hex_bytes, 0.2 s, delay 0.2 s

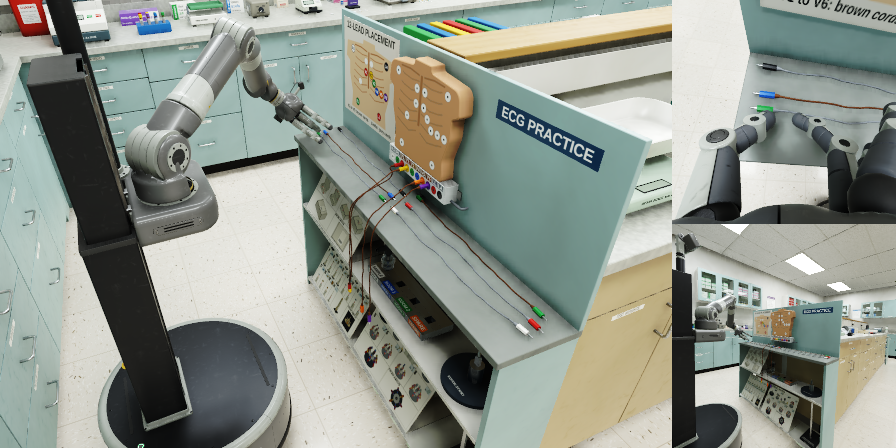R -103 755 1782, 66 71 25, 43 -9 -90, 22, tips 0 -24 176, 30 125 157, 0 21 178, -30 125 157. Base. Camera 1580, -1 56 83, 100 2 0

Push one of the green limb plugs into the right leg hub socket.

80B8078D17FC804806DB4800800800800800800800800800800800800800800800
